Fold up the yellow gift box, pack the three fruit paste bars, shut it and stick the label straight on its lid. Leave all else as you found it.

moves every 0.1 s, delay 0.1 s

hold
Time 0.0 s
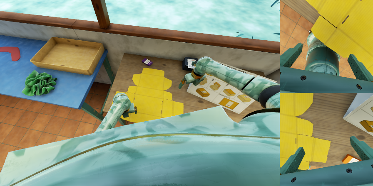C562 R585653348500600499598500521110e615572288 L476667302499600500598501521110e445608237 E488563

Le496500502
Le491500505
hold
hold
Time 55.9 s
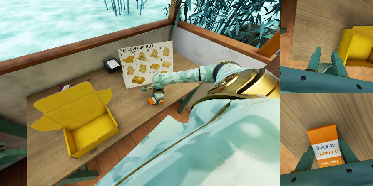C552 R528653356500600499474501597056e587564333 L381612267510596528579476556026e403592193 E458552

E537499
E568498
E599498
E626497
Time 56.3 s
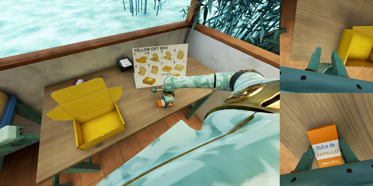C552 R549653349500600499492501600056e604564316 L389612287514596526588476541026e397592211 E468552

E646497
E658496
E660496
E653497
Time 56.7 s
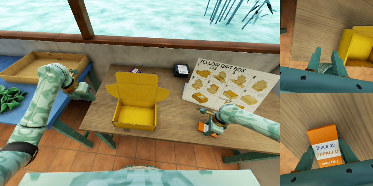C551 R607653297500600499552501585056e631564238 L441612342527596512595476481026e402592276 E504551

E639497
E617498
E588498
E554499
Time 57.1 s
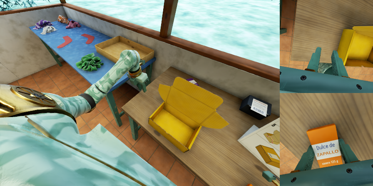C550 R624653227500600499591501542056e611565164 L510612356529596495569476431026e441593322 E538550

hold
hold
hold
hold
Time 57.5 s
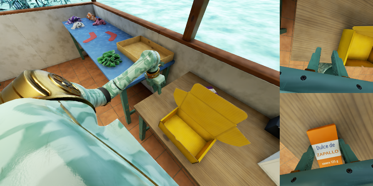C550 R621653210499600500596501529056e600565150 L527612354528596491559476423026e454593329 E546550

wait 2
R500483500
R499464502500501500500
R494457512500505499500
R488461523501509500500
